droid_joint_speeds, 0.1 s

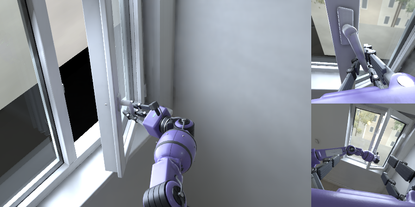R joints 19 81 64 132 -51 61 11, 255 -190 1586, 56 82 -7, 83 -56 6, 128. L joints 113 26 -123 43 54 -67 -59, 868 219 1345, 73 66 -19, 68 -66 32, 16. Torso joints 552. Camera -276 320 2445, 72 -13 -68, -18 -98 -1

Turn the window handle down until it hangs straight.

[0.00, 0.00, 0.01, 0.00, 0.00, 0.00, 0.00, 0.00, 0.08, 0.08, 0.08, 0.09, 0.28, -0.15, -0.76, 1.00, 0.000]
